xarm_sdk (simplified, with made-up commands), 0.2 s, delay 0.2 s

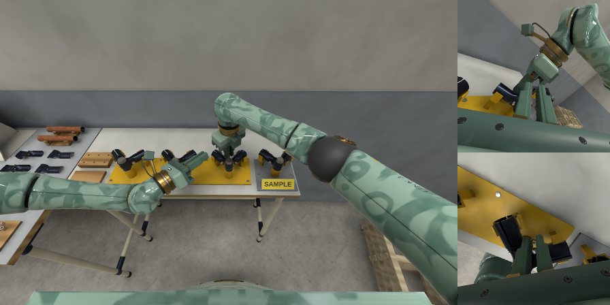R 537 0 86, 0 0 -100, 65 -76 0, 9. L 466 82 160, 69 -72 -1, -63 -61 49, 9. Base. Head 0 50. Camera 122 0 588, 64 0 -77, 0 -100 0
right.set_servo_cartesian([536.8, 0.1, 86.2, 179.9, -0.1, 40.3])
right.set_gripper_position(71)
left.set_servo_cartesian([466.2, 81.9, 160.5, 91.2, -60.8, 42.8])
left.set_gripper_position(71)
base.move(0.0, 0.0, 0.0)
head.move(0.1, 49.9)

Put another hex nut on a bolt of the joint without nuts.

right.set_servo_cartesian([536.5, 0.1, 85.8, 179.9, -0.1, 40.3])
right.set_gripper_position(2)
left.set_servo_cartesian([469.1, 61.7, 90.1, 91.3, -53.7, 42.9])
left.set_gripper_position(0)
base.move(0.0, 0.1, 0.0)
